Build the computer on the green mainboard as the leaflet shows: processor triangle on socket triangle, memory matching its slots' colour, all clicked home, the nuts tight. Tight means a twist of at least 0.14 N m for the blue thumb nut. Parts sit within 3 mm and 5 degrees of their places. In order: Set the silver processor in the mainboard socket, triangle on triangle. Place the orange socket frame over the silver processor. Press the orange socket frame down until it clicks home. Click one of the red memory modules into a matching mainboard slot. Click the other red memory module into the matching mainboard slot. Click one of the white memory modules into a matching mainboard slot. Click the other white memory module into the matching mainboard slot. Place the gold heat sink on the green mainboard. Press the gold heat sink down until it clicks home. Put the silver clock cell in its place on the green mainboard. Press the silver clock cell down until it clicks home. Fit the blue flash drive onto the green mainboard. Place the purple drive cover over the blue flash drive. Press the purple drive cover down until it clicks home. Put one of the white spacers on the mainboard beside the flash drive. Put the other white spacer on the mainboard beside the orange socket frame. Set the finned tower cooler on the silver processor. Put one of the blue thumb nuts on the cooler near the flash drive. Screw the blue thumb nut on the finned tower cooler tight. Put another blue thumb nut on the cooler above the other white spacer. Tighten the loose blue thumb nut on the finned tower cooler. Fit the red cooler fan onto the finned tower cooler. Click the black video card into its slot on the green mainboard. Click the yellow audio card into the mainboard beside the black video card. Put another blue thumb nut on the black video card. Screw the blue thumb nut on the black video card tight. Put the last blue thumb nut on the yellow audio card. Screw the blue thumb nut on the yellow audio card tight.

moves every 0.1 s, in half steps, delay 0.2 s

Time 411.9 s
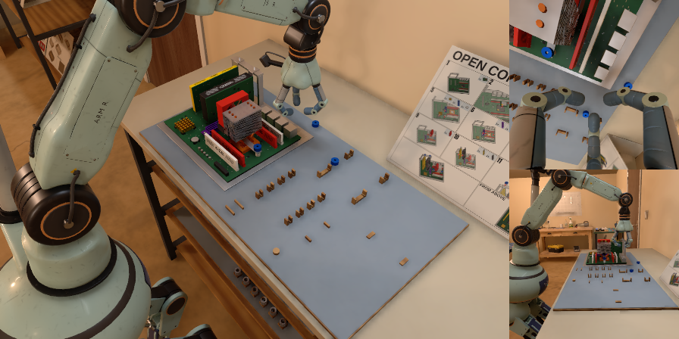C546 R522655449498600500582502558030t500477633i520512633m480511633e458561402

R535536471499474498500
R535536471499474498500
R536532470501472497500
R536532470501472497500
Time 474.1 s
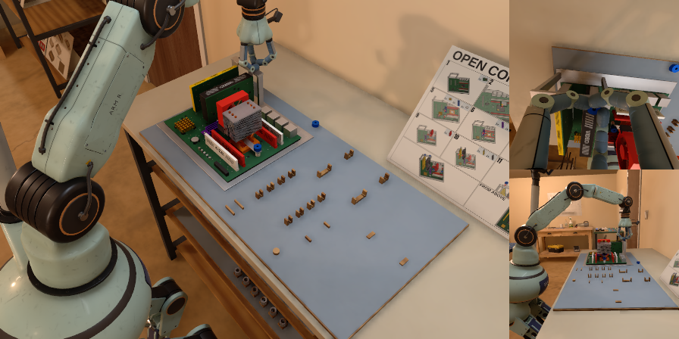C546 R495651499500600501519501402010t500487632i509495630m499515629e450572426

Ri493503497
Rm500488498
hold
R498500501500500500500i494502498m499489499
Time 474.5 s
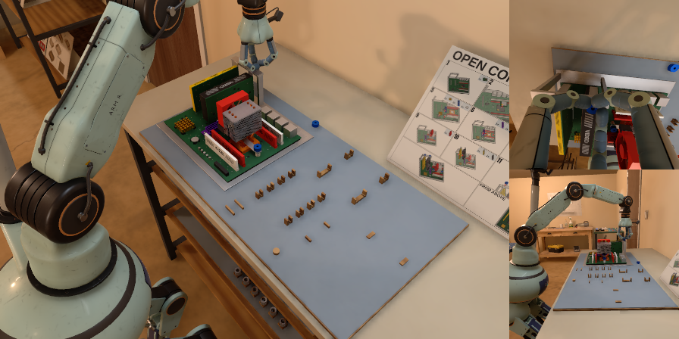C546 R496651499500600501525501403009t500487633i510499631m497515630e450573426

hold
Ri495501497m500490498
hold
R500500500500500500500
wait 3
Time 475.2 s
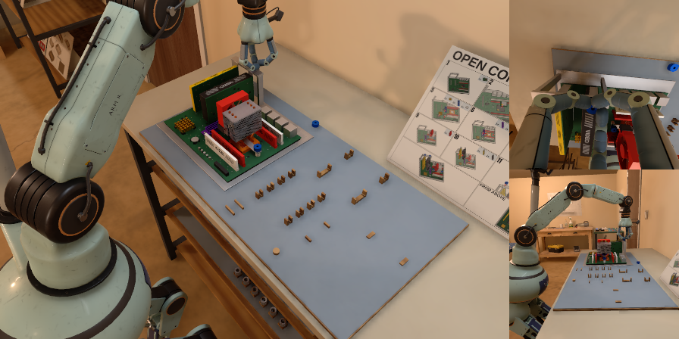C546 R496651499500600501524501403008t500488633i509499631m497515631e450573426

Rt500504497i497500498m503495497
R496502500500498500500t500502499i499500499m500496499
R493504499500496500500t500499500i501500500m499500500
Rt500497500i502501500m497501500
Rt500495500i504503500m495502501
Rt500490500i509509501m488504502
Rt500493499i510510501m483499503
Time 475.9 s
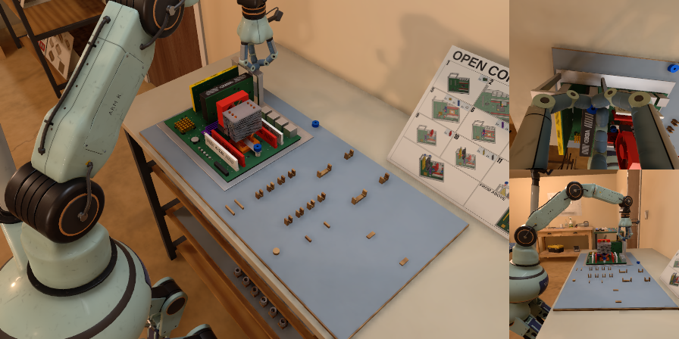C546 R496651499500600501526501403013t500485633i512499631m497516629e450572426

Rt500497499i506509501m483498503
Ri501505501m492495502
Rt500501500m499496501
hold
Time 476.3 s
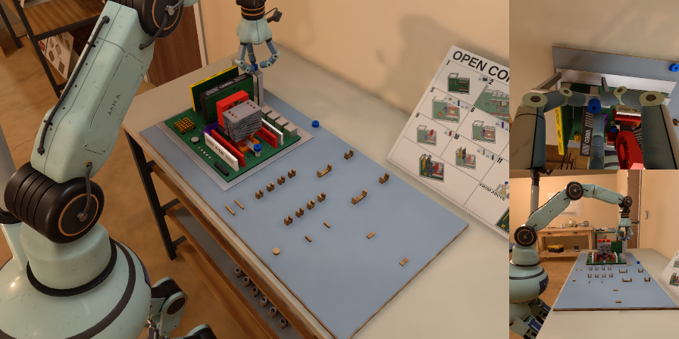C546 R495651499500600501526501403029t500479632i520510632m480514632e450572426

hold
Rm501499500
hold
R500502500
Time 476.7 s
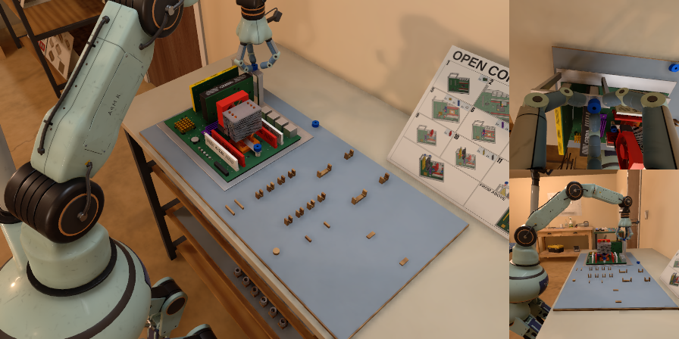C546 R495651499500600501526501403026t500479632i519511632m482511633e450572426

hold
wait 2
R500484500t500498500i501501500m498500500
R502470499
R508474494498494501500
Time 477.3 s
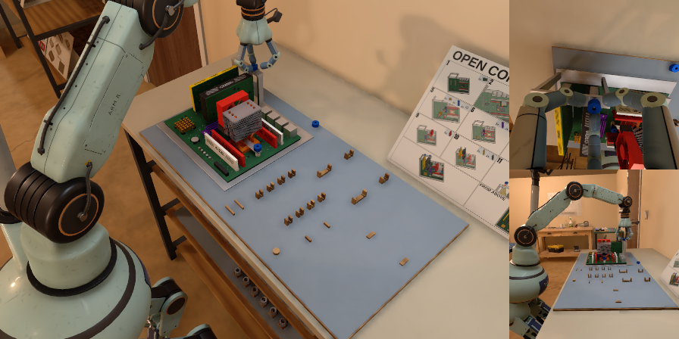C546 R495650499500600501526501403027t500479632i519511632m482511633e450572426

R518488486498488501500
R536506473500476500500
R553520459500464500500
R567534450500456500500
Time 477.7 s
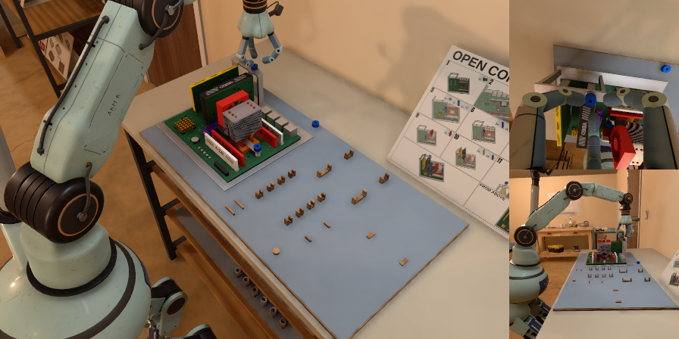C546 R498647497500600500532500405029t500477632i520512632m480511633e451572424

R569544449500454500500
R568552448499452498500
R569558447499450498500
R570558449499452498500
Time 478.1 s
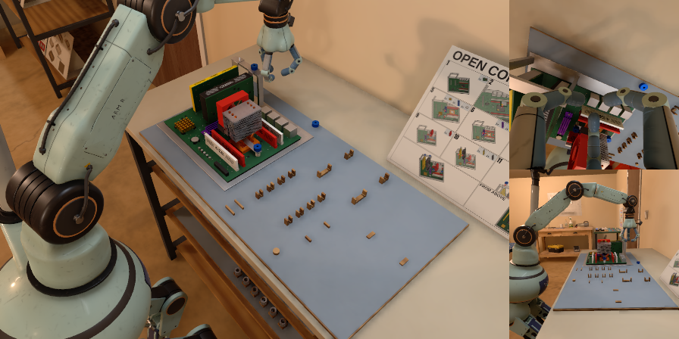C546 R512655486499600500562501421029t500477632i520512632m480511633e458574421

R570558449500454500500
R563554452502458499500
R552546460501464497500
R536536473499474498500
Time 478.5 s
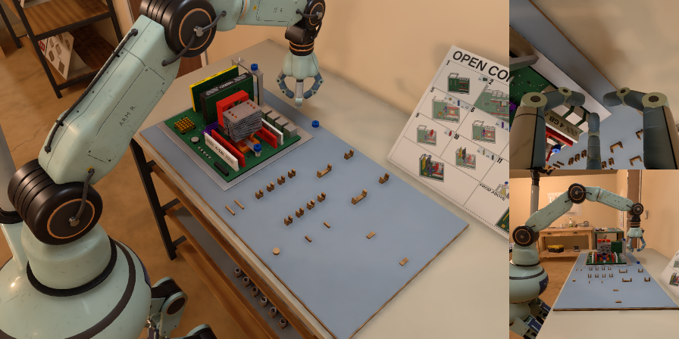C546 R529669473499600500587501451029t500477632i520512632m480511633e467581418

R521522485499484498500
R510512493
hold
R500500500500500500500
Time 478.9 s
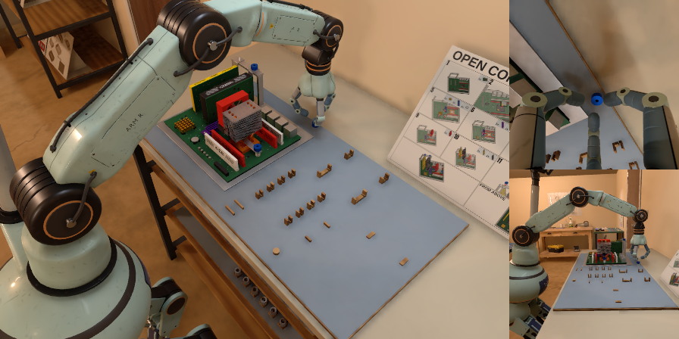C546 R535675469500600500593500464029t500477632i520512632m480511633e470584417

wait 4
R500502500
R503506496500502500500
R503508496
R502510499
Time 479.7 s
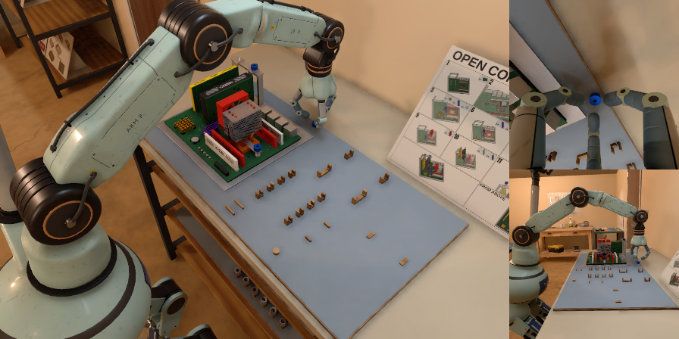C546 R535675468500600500593500464029t500477632i520512632m480511633e471584417

R500512500
R500512500
R500510500
R500510500
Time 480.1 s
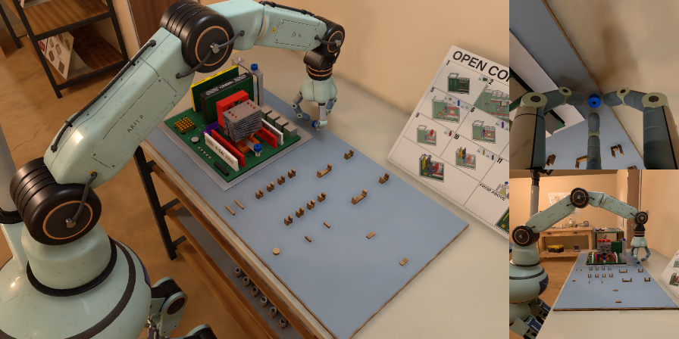C546 R535677468500600500593500463029t500477632i520512632m480511633e471585418

R500510500
R500508500
hold
R500504500
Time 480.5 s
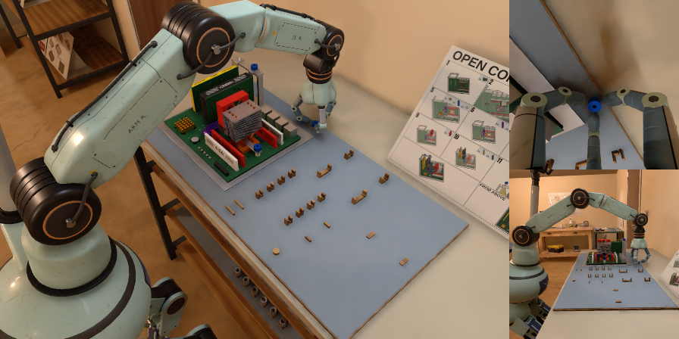C546 R535680468500600500593500463029t500477632i520512632m480511633e472586418

hold
R500504500
hold
R500504500
